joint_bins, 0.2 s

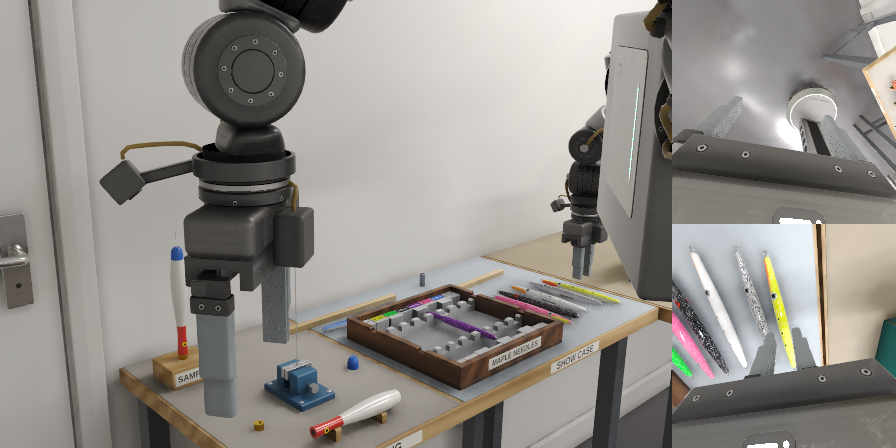R joints 77 110 -126 88 -42 6 -76, 81 -735 54, 0 0 -100, -58 -82 1, 24. L joints -31 136 22 120 -54 24 149, 436 410 337, 0 0 -100, 0 -100 0, 110. Torso joints 799. Camera 265 880 571, 21 -94 -26, -98 -22 0

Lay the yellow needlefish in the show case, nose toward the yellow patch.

133 122 113 122 139 131 130 55 128 128 128 128 128 128 128 255 128
